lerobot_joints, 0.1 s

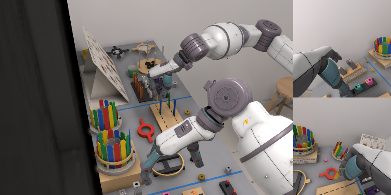R joints -4 103 54 105 74 -71 63, 747 -537 186, 12 13 -98, 85 -53 3, 0, tips 21 47 152, 26 64 155, 9 54 82. L joints 139 16 -67 78 63 -100 55, 858 -54 330, 0 0 -100, -100 0 0, 119, tips 22 14 152, 30 -130 154, 6 -130 154. Torso joints 273. Base. Camera 1068 451 975, -21 -77 -61, -96 27 -1
{"right_j1.pos": -4.1, "right_j2.pos": 102.5, "right_j3.pos": 53.8, "right_j4.pos": 104.7, "right_j5.pos": 73.8, "right_j6.pos": -71.1, "right_j7.pos": 62.8, "right_grip.pos": 0, "right_thumb_x.pos": 21.2, "right_thumb_y.pos": 47.1, "right_thumb_z.pos": 152.5, "right_index_x.pos": 25.8, "right_index_y.pos": 63.7, "right_index_z.pos": 154.9, "right_middle_x.pos": 8.6, "right_middle_y.pos": 54.3, "right_middle_z.pos": 82.2, "left_j1.pos": 138.6, "left_j2.pos": 15.8, "left_j3.pos": -66.8, "left_j4.pos": 78.4, "left_j5.pos": 62.9, "left_j6.pos": -99.5, "left_j7.pos": 55.4, "left_grip.pos": 100, "left_thumb_x.pos": 21.5, "left_thumb_y.pos": 13.6, "left_thumb_z.pos": 151.9, "left_index_x.pos": 29.9, "left_index_y.pos": -129.6, "left_index_z.pos": 153.6, "left_middle_x.pos": 5.8, "left_middle_y.pos": -130.1, "left_middle_z.pos": 154.5, "t1.pos": 272.9, "forward.pos": 0.0, "left.pos": 0.0, "turn_left.pos": 0.0}

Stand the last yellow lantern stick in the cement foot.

{"right_j1.pos": -6.0, "right_j2.pos": 109.3, "right_j3.pos": 52.6, "right_j4.pos": 96.2, "right_j5.pos": 72.6, "right_j6.pos": -71.3, "right_j7.pos": 69.9, "right_grip.pos": 0, "right_thumb_x.pos": 22.4, "right_thumb_y.pos": 56.8, "right_thumb_z.pos": 149.4, "right_index_x.pos": 26.7, "right_index_y.pos": 53.8, "right_index_z.pos": 150.6, "right_middle_x.pos": 8.6, "right_middle_y.pos": 54.3, "right_middle_z.pos": 79.6, "left_j1.pos": 138.6, "left_j2.pos": 15.8, "left_j3.pos": -66.8, "left_j4.pos": 78.3, "left_j5.pos": 63.0, "left_j6.pos": -99.5, "left_j7.pos": 55.4, "left_grip.pos": 100, "left_thumb_x.pos": 21.5, "left_thumb_y.pos": 13.6, "left_thumb_z.pos": 151.9, "left_index_x.pos": 29.9, "left_index_y.pos": -129.6, "left_index_z.pos": 153.6, "left_middle_x.pos": 5.8, "left_middle_y.pos": -130.1, "left_middle_z.pos": 154.5, "t1.pos": 272.8, "forward.pos": 0.0, "left.pos": 0.1, "turn_left.pos": 0.0}
